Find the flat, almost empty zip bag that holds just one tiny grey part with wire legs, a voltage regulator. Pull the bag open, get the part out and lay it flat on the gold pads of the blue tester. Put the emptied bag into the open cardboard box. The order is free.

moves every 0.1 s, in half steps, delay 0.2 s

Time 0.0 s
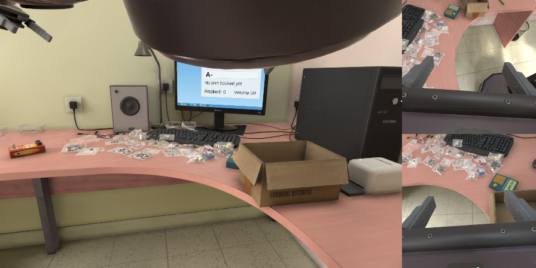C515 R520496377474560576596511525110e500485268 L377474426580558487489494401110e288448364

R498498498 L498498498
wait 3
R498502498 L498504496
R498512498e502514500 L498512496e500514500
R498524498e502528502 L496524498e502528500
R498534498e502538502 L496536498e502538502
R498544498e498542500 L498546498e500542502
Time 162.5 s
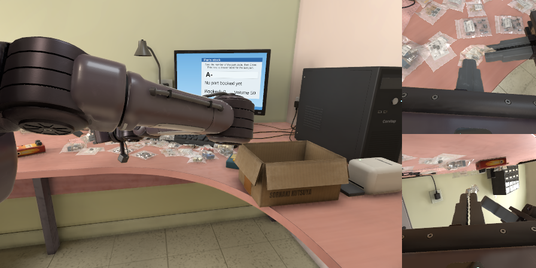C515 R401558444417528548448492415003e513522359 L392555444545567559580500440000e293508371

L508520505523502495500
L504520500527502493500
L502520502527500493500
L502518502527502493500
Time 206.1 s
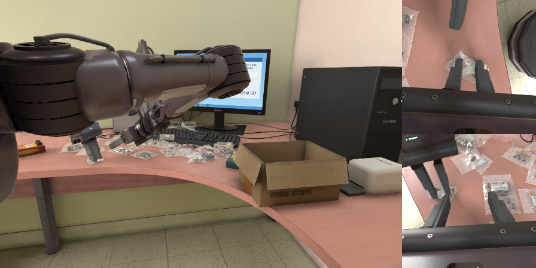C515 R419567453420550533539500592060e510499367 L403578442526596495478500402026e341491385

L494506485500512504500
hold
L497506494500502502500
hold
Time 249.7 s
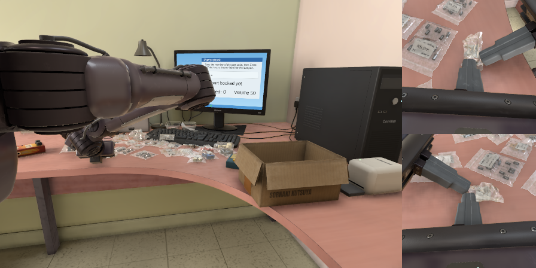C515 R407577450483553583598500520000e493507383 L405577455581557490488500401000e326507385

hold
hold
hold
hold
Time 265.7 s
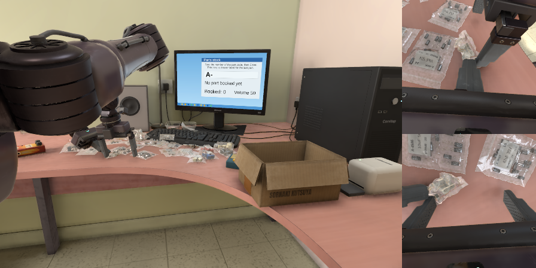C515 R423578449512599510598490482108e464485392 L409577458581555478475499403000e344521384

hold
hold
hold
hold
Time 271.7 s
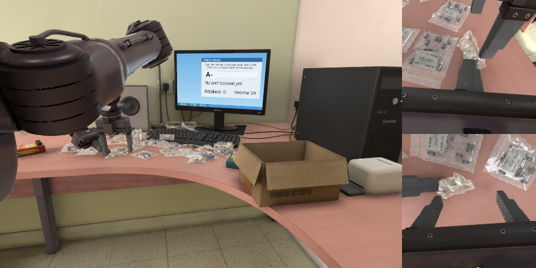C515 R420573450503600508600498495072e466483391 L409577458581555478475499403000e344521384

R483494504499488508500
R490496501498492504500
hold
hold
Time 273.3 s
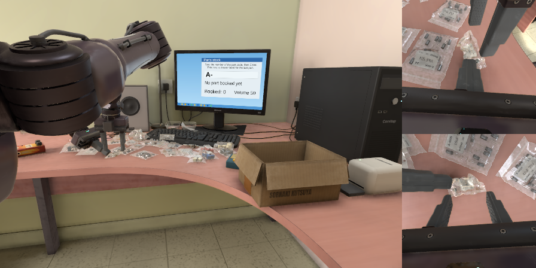C515 R417572451497600507600503504054e466483392 L409577458581555478475499403000e344521384

hold
hold
hold
hold
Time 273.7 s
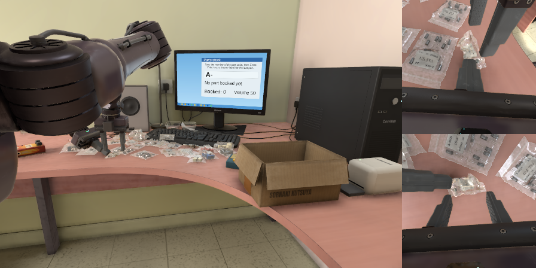C515 R417572451497600507600503504054e466483392 L409577458581555478475499403000e344521384

hold
hold
hold
hold
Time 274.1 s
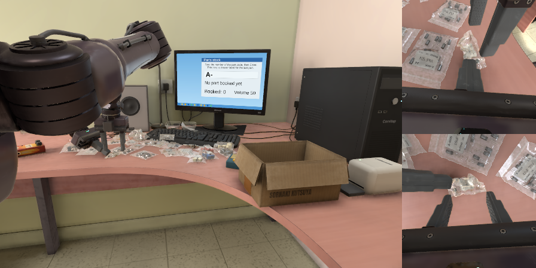C515 R417572451497600507600503504054e466483392 L409577458581555478475499403000e344521384

hold
hold
hold
hold
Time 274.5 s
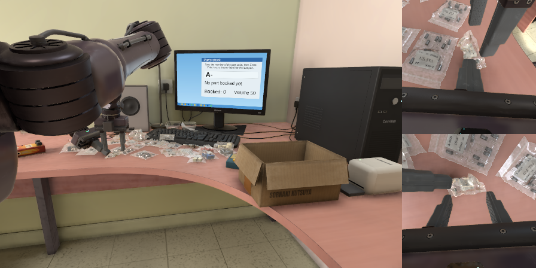C515 R417572451497600507600503504054e466483392 L409577458581555478475499403000e344521384

hold
hold
hold
hold
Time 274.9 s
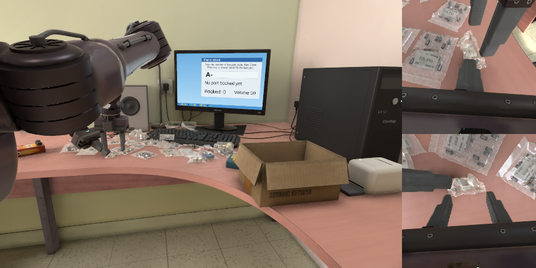C515 R417572451497600507600503504054e466483392 L409577458581555478475499403000e344521384

hold
hold
hold
R494502501500500500492
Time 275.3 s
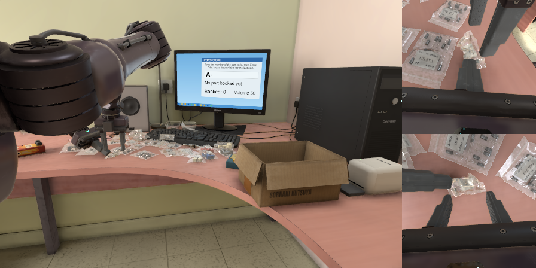C515 R417572451497600507600503504054e466483392 L409577458581555478475499403000e344521384

R489506505
R492512503
R496514500
R500516498
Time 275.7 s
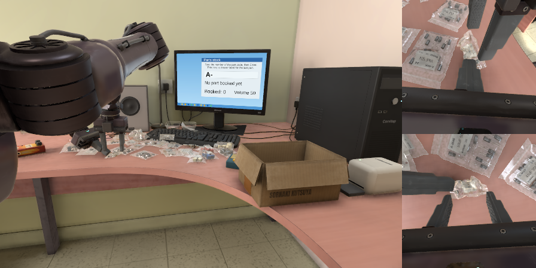C515 R415574452497600507600503504054e464484392 L409577458581555478475499403000e344521384

R500514496
R500512496
R500510498
R500506498
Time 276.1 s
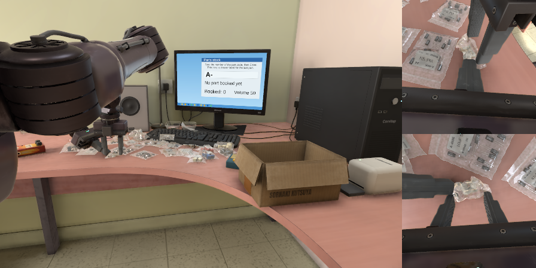C515 R415577452497600507600503504046e464486393 L409577458581555478475499403000e344521384

R500506498
R500506498
R498504498
R498502498
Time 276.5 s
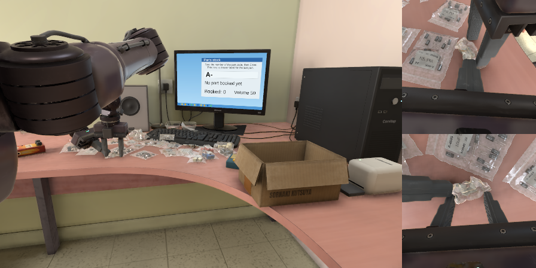C515 R415579452497600507600503504046e464487393 L409577458581555478475499403000e344521384

hold
hold
hold
hold
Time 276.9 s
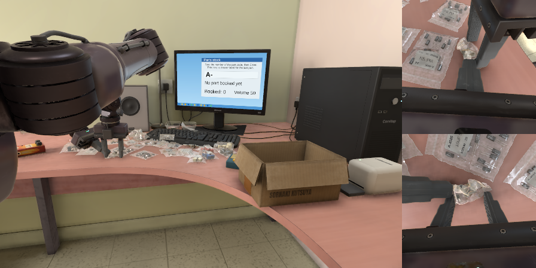C515 R415579452497600507600503504046e464487393 L409577458581555478475499403000e344521384

hold
hold
hold
hold
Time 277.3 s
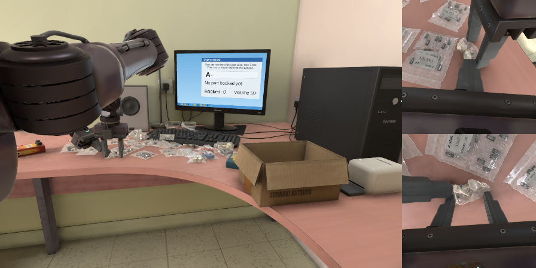C515 R415579452497600507600503504046e464487393 L409577458581555478475499403000e344521384

hold
hold
hold
hold
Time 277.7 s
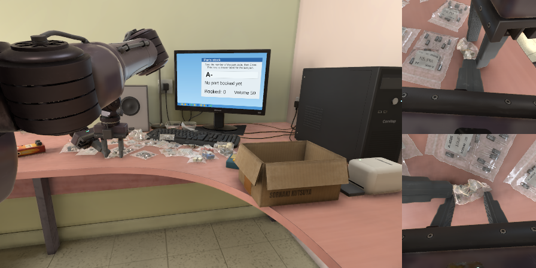C515 R415579452497600507600503504046e464487393 L409577458581555478475499403000e344521384

hold
hold
hold
hold
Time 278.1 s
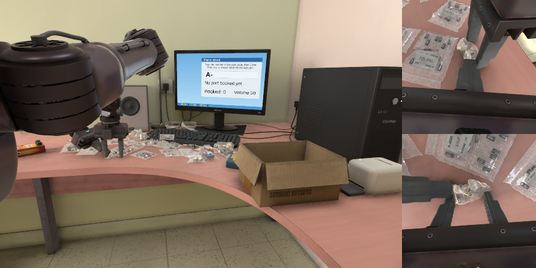C515 R415579452497600507600503504046e464487393 L409577458581555478475499403000e344521384

hold
hold
hold
hold
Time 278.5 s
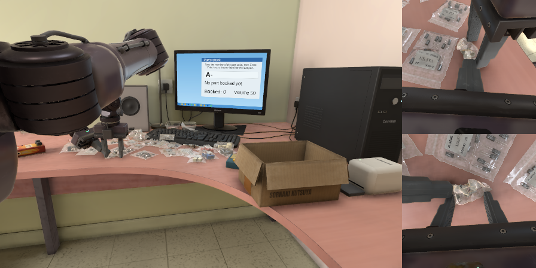C515 R415579452497600507600503504046e464487393 L409577458581555478475499403000e344521384

hold
hold
hold
hold
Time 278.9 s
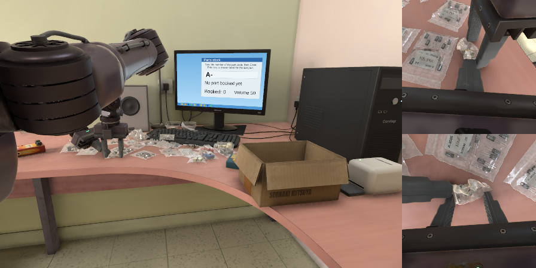C515 R415579452497600507600503504046e464487393 L409577458581555478475499403000e344521384

hold
hold
hold
hold
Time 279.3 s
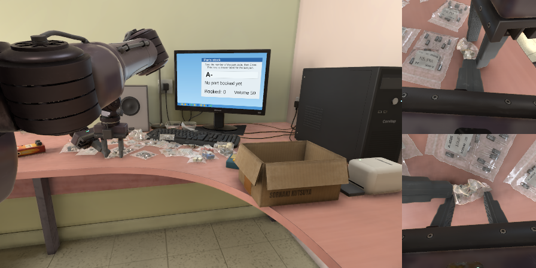C515 R415579452497600507600503504046e464487393 L409577458581555478475499403000e344521384

hold
hold
hold
hold
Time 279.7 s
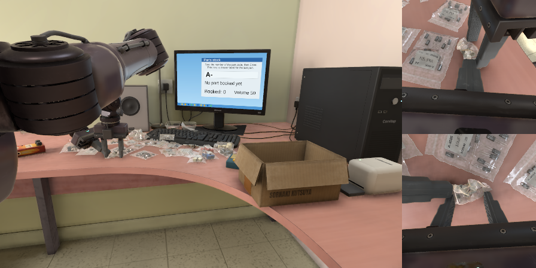C515 R415579452497600507600503504046e464487393 L409577458581555478475499403000e344521384

R500498498496500504500
R500498498489500505494
R500500498492500503500
R502500498498500502490
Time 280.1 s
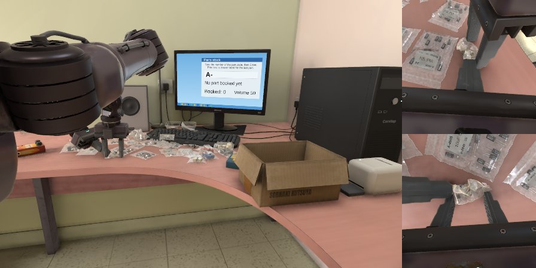C515 R415579452495600502600505504046e463488393 L409577458581555479475499403000e344521384

R504500496500500500490
R506500499500500500490
R504498498
R504498496
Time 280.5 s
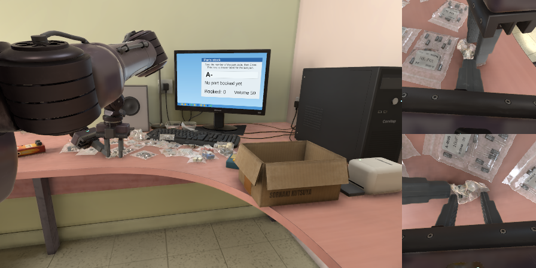C515 R416579452494600501600506504036e463488393 L409577458581555479475499403000e344521384

R502498496500500498497
hold
hold
hold
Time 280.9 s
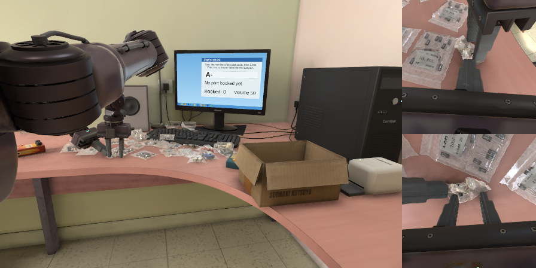C515 R417579452495600501600505504033e463488393 L409577458581555479475499403000e344521384

hold
hold
hold
hold
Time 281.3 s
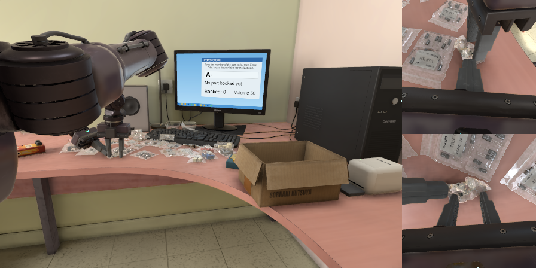C515 R417579452495600501600505504033e463488393 L409577458581555479475499403000e344521384

hold
hold
hold
hold
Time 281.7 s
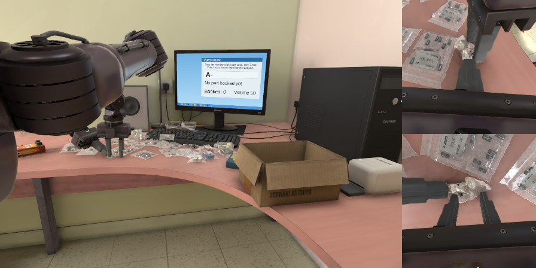C515 R417579452495600501600505504033e463488393 L409577458581555479475499403000e344521384

hold
hold
hold
hold
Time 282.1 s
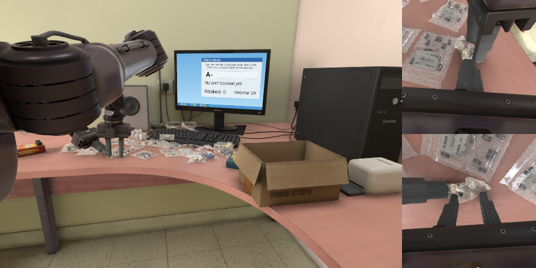C515 R417579452495600501600505504033e463488393 L409577458581555479475499403000e344521384

hold
hold
hold
hold
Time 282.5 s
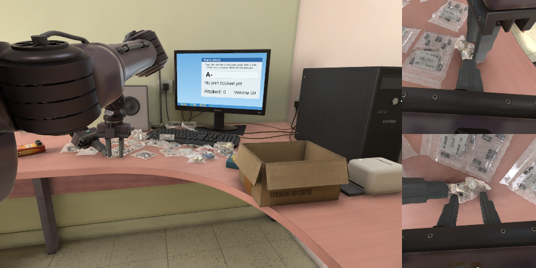C515 R417579452495600501600505504033e463488393 L409577458581555479475499403000e344521384

hold
hold
hold
hold
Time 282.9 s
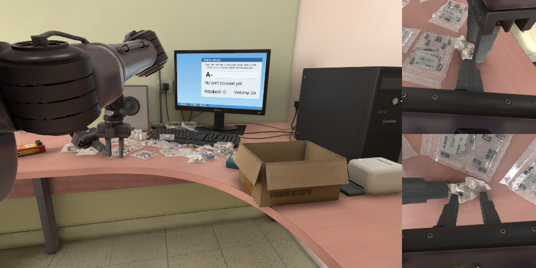C515 R417579452495600501600505504033e463488393 L409577458581555479475499403000e344521384

hold
hold
hold
hold
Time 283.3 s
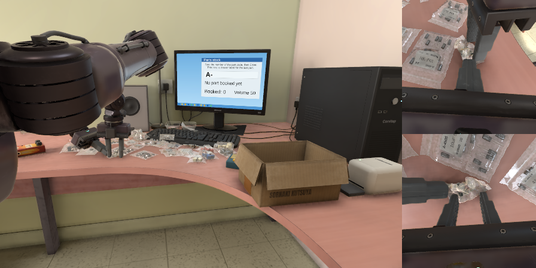C515 R417579452495600501600505504033e463488393 L409577458581555479475499403000e344521384

hold
hold
hold
hold
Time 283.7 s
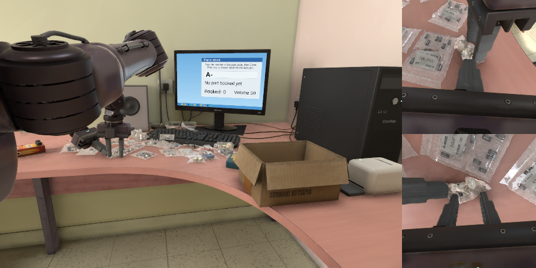C515 R417579452495600501600505504033e463488393 L409577458581555479475499403000e344521384

hold
hold
hold
hold
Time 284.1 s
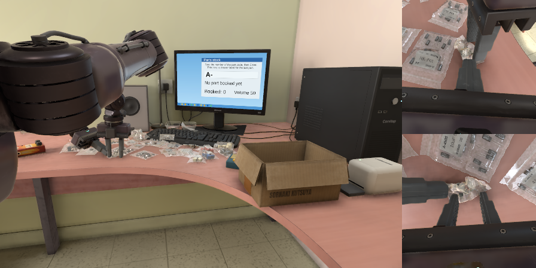C515 R417579452495600501600505504033e463488393 L409577458581555479475499403000e344521384

hold
hold
hold
hold
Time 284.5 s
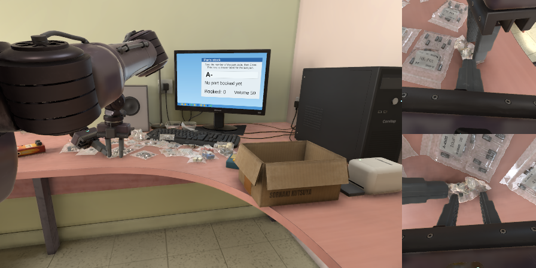C515 R417579452495600501600505504033e463488393 L409577458581555479475499403000e344521384

hold
hold
hold
hold
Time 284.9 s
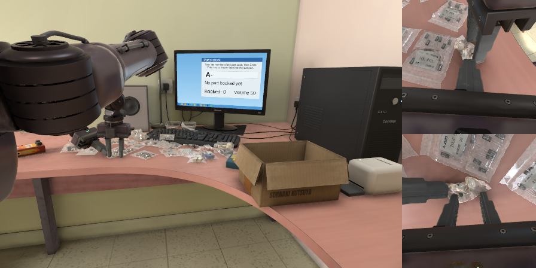C515 R417579452495600501600505504033e463488393 L409577458581555479475499403000e344521384

hold
hold
hold
hold
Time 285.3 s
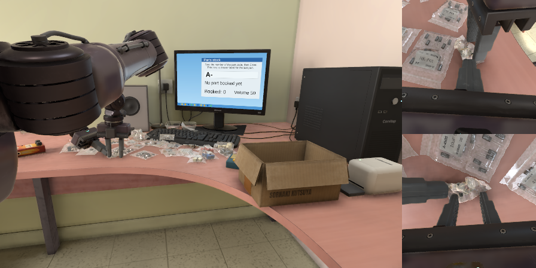C515 R417579452495600501600505504033e463488393 L409577458581555479475499403000e344521384

hold
hold
hold
hold
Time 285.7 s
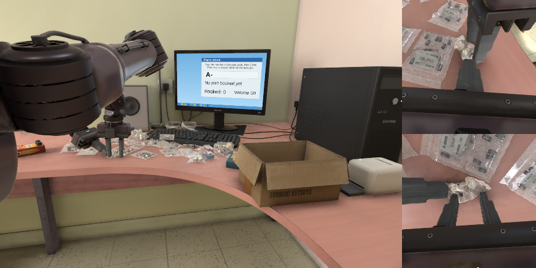C515 R417579452495600501600505504033e463488393 L409577458581555479475499403000e344521384

hold
hold
hold
hold
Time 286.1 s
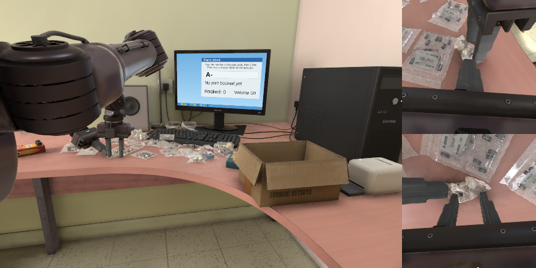C515 R417579452495600501600505504033e463488393 L409577458581555479475499403000e344521384

hold
hold
hold
hold
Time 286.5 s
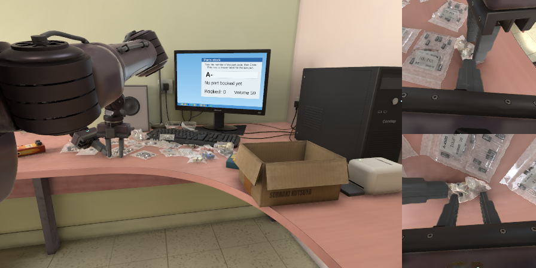C515 R417579452495600501600505504033e463488393 L409577458581555479475499403000e344521384

hold
hold
hold
hold
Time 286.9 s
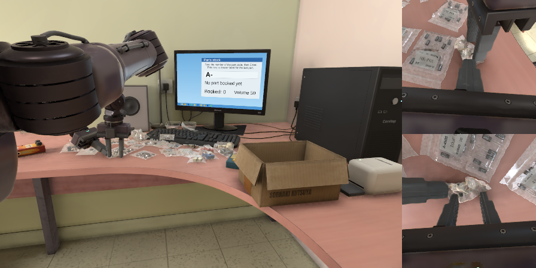C515 R417579452495600501600505504033e463488393 L409577458581555479475499403000e344521384

hold
hold
R500500498 L495490493
L491484493
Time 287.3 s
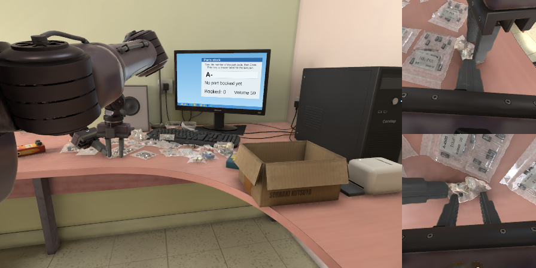C515 R417579452495600501600505504033e463488393 L409577458581555478475499403000e344521384

R497500492 L489484491
R491498487 L490490485
R492498485 L490494481
R492500485 L490496483
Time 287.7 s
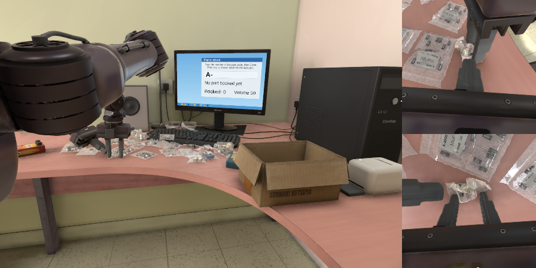C515 R416580451495600501600505504033e464488393 L407575457581555479475499403000e338516385

R493498487 L490496485
R492498485 L492496483
R492500485 L492494483
R491498487 L492496485
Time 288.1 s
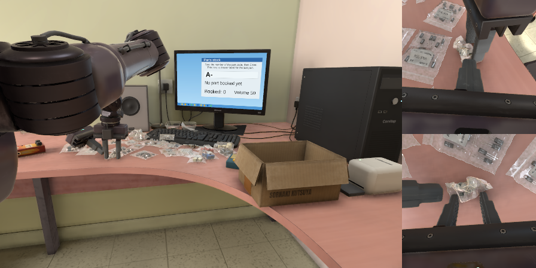C515 R414580449495600501600505504033e465488393 L405575454581555479475499403000e332511386

R491498487 L492496485
R494498485 L492496485
R494500485 L492496485
R493500487 L491496487
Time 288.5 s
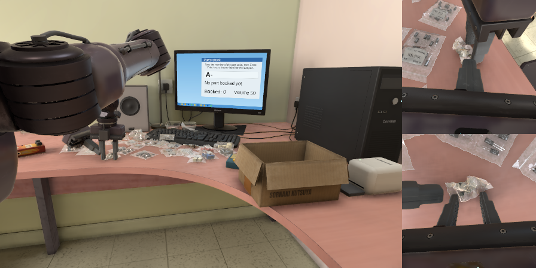C515 R413580446495600501600505504033e466488393 L404574451581555479475499403000e327508385

R495498491 L495498491
hold
hold
hold
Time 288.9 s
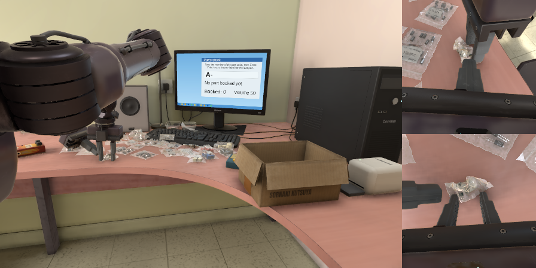C515 R412580444495600501600505504033e466487393 L403574450581555479475499403000e325507385

hold
hold
hold
hold
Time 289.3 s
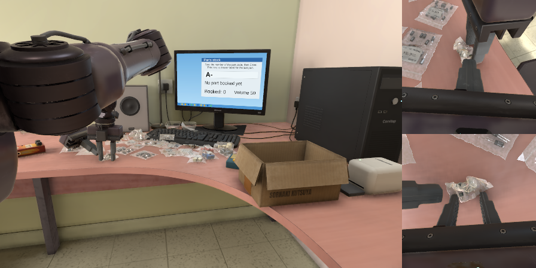C515 R412580444495600501600505504033e466487393 L403574450581555478475499403000e325507385

hold
hold
L506498499500490498500
L512496499500480498500
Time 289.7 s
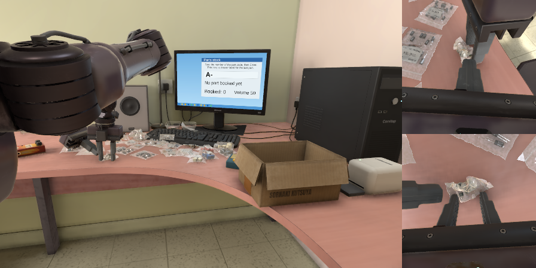C515 R412580444495600501600505504033e466487393 L403574450581555478475499403000e325507385

L514496500500478498500
L514498500500480498500
L508504499500486498500
L504506498
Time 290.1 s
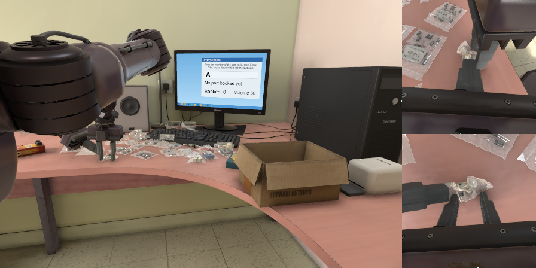C515 R412579444495600501600505504033e466487393 L406574450584553492491500400000e320504384

L502508496
L500508496
L500510496
L500510496
